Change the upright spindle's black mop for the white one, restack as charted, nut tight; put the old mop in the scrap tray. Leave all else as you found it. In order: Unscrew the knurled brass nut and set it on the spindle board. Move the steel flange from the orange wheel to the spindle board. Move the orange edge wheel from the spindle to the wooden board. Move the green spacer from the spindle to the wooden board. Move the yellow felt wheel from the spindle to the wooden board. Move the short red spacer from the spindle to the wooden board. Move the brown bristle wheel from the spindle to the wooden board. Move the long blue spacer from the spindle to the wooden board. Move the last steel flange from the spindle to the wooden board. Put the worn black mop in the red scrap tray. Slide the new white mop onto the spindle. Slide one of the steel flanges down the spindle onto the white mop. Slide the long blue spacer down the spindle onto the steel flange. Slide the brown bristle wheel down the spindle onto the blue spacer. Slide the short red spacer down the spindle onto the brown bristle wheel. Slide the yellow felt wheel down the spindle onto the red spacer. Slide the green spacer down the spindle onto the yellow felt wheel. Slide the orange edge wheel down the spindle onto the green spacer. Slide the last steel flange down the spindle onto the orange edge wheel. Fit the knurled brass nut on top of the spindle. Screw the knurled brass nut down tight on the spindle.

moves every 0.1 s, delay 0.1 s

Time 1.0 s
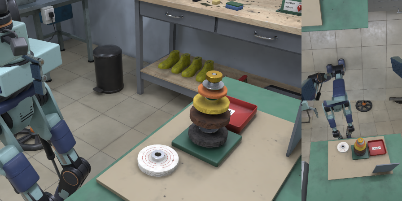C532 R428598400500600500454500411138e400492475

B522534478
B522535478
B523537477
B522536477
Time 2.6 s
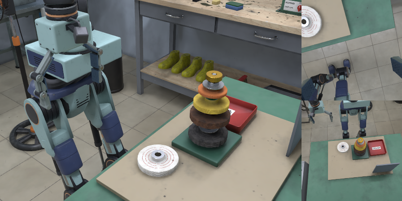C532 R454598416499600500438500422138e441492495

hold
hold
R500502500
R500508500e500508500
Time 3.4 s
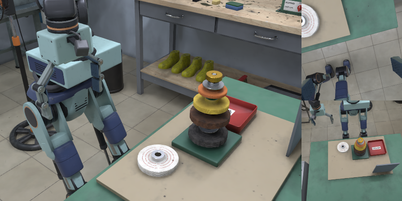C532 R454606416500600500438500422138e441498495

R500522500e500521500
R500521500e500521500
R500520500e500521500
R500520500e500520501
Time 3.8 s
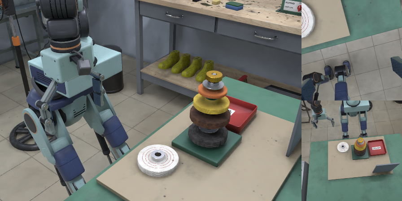C532 R454616416499600500438500422138e441507494

R500520500e500520500
R500520500e500520500
R500519500e500520501
R500515500e499520503
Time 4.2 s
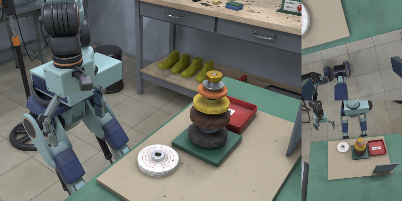C532 R454625416499600500438500422138e441516494

R500508500e499513503
hold
hold
hold
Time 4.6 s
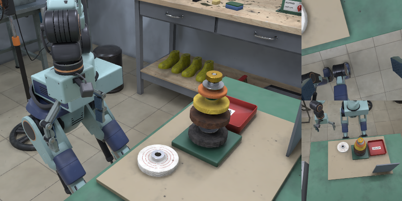C532 R454628416499600500438500422138e441522495

hold
R501500501
R505497503
R511492507
R521485513
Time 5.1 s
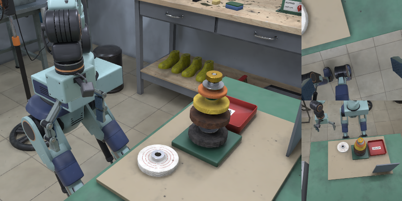C532 R455627417500600500438500422138e441521496

R531480519
R538475523
R540473525
R541472526
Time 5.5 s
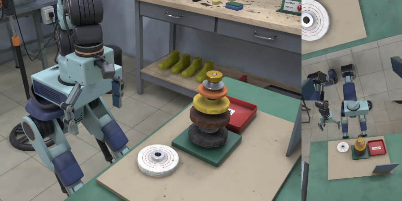C532 R467619424499600500438500422138e441519503

R541473526
R541473526
R541472525
R541473525
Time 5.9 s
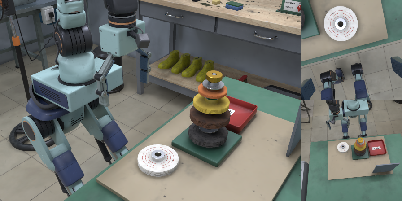C532 R485606435499600499438499422138e442518509

R541473525
R541473526
R540473525501499499500
R538475523
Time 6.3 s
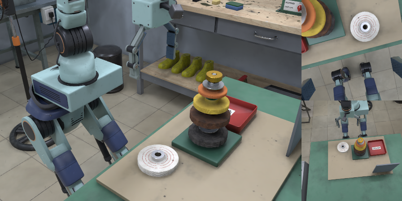C532 R503594446499600499437499422138e444518511

R534478521
R525484516
R515490509
R507495503
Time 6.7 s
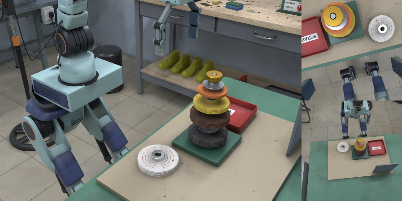C532 R518585455499600500438499421138e449519509

R502499501
hold
hold
hold
hold
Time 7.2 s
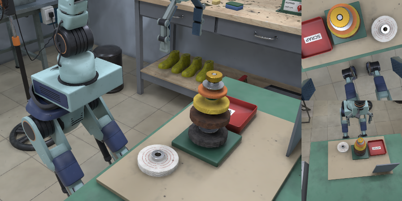C532 R520583456500600500438500421138e450519509

R504501496500500500460
R509503492500500500460
R517507486500501500460
R523509481500501500460
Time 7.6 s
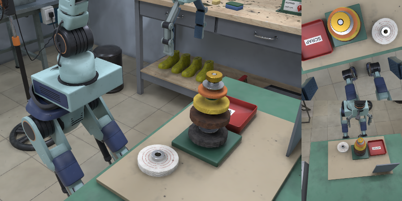C532 R522584454500600500438500421125e452520507

R528511477500500500460
R529511476500500499460
R525511480499500499466
R520511484
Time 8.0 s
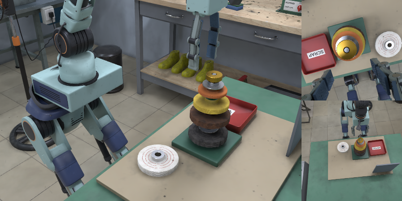C532 R534589444500600501437500422069e463526497

R513511489
R508512493
R504512497
R502510499
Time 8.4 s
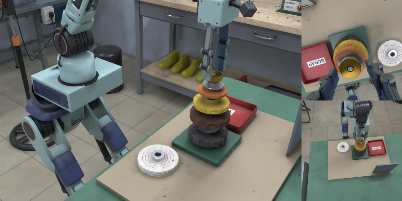C532 R539594440500600500438500422057e469530492

R501506499500501500500
hold
hold
R499500501500500500460
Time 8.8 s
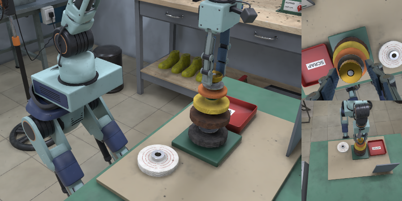C532 R540596439500600500437500422057e469531492

R500500501500500500460
R500500500500500500460
R500500500500500500460
R499500499500500500490
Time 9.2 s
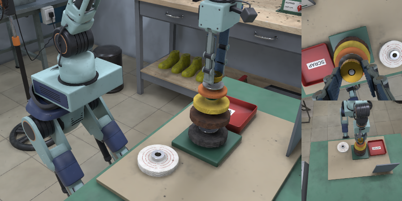C532 R540596440500600500437500422041e469531492

R499500499500500500490
R499500499500500500490
hold
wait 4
R499500498500490500500
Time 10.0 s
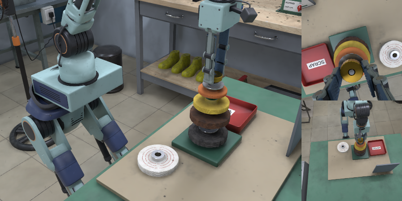C532 R540596440500600500437500422041e469531492

R499500498500478500500
R499500498500464500500
R499500498499452500500
R499500498499446500500
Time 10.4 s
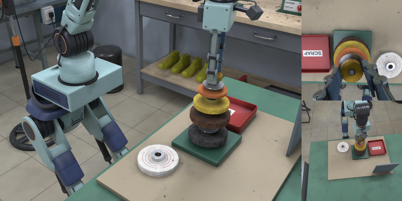C532 R540596440500600500471500404041e469531491

R499500498499446500500
R499500499499446500500
R499500499499446499500
R499500499499446499500
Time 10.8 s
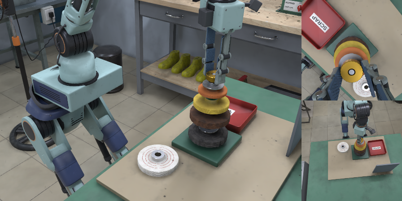C532 R540596440500600501549501413041e467531488

R500500499499446499500
R500500499499446500500
R499500499499447499500
R499500499499447499500
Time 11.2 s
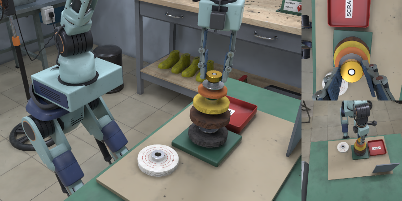C532 R540596440499600501597501475041e466532485

R499500499499447499500
R499500499500447499500e492502491
R499500499500450499500
R499500499500469499500
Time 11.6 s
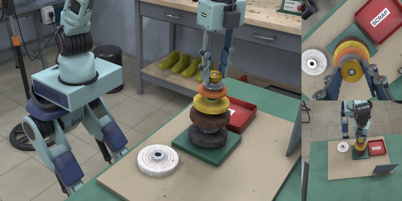C532 R540596440499600500586501552041e464533482

R499500499500489499500
hold
hold
R499500499501501500510
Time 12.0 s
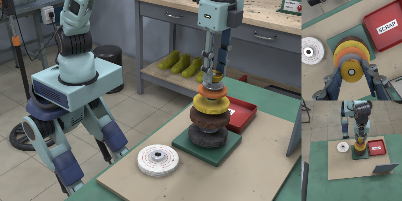C532 R540596440500600499574501567041e463533481

hold
hold
R500500500500500499500
R500500501500504499500
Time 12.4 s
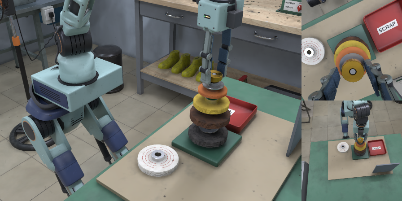C532 R540596439500600500575500566051e463533481

R500500501500523500500
R500500500500544500500
R501500500500553500500
R500499500501555500500
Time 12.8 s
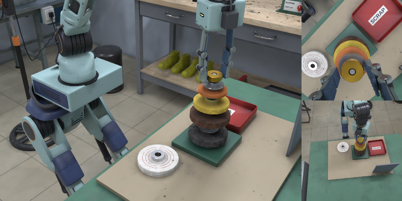C532 R540596440500600500596500528051e463532483

R500500500501555500500
R500500500500554500500
R500500500500555501500
R500500500501555500500
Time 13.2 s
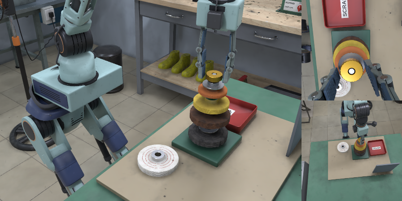C532 R540596440500600500585500448051e465531486

R500500500501555500500
R500500500500556500500
R501500501500555500500
R500500500501554500500
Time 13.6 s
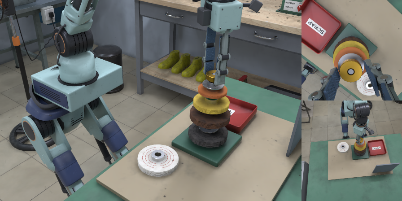C532 R540596440500600500519500402051e467531489

R500500499501555500500
R500500500501555501500
R500500501500555501500
R500500500500555500500
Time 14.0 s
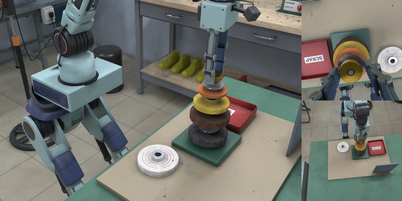C532 R540596440500600500440500420051e469531491

R499500499500554500500
R500500500501554500500
R500500500500555500500
R500500500500556500500
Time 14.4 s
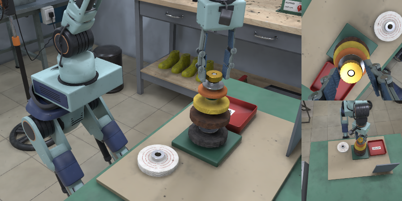C532 R540596439500600500401500490051e471530494

R500500500500555500500
R500500500501554500500
R500500500501555500500
R500500500500556500500
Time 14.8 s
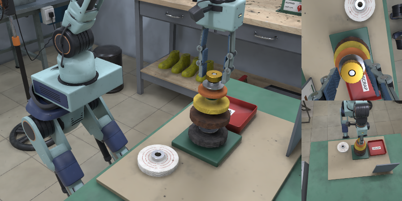C532 R540596439500600500426500567051e473530497

R500501500500555500500
R500501500500555500500
R500500500501554500500
R500500500501551500500
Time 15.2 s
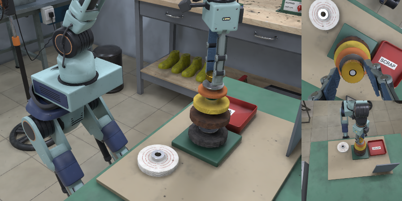C532 R539596439500600500500500600051e475531499

R500500500500532500500
hold
hold
hold
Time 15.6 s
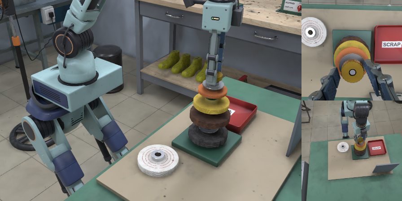C532 R540596439500600500538500593051e476531501

R500500500500500500460
R500500500500500500460
R500500500500500500460
R500500499500500500460
R499500498500500500490
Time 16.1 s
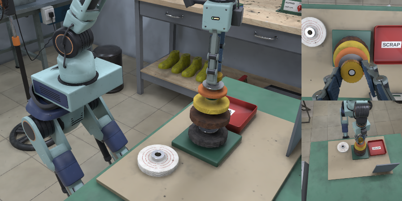C532 R540596440501600500538500593041e476531501

R500500498500500501490
R500500498500500501490
hold
hold
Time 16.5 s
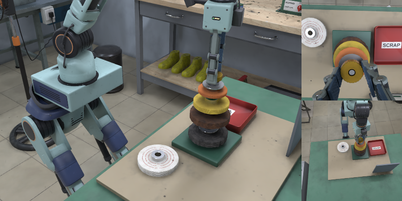C532 R540596440500600500538500593041e477531500

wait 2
R499500498499477499500
R499500498499454499500
R500500498499445500500
R500500498499444500500
